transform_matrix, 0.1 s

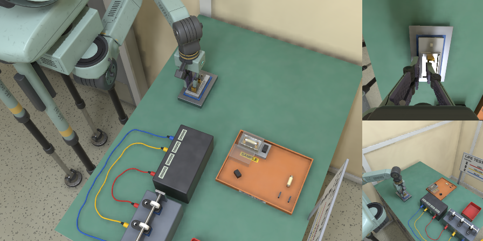R 498 140 53, 0 0 -100, 100 -1 0, 13. Base. Camera 870 -547 1118, -27 43 -86, 90 43 -7
matrix: 0.012 1.000 0.003 0.498 1.000 -0.012 0.001 0.140 0.001 0.003 -1.000 0.053; gripper: 0.013
base: 0.000 0.000 0.000

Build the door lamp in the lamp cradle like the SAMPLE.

matrix: 0.012 1.000 0.003 0.499 1.000 -0.012 0.001 0.141 0.001 0.003 -1.000 0.060
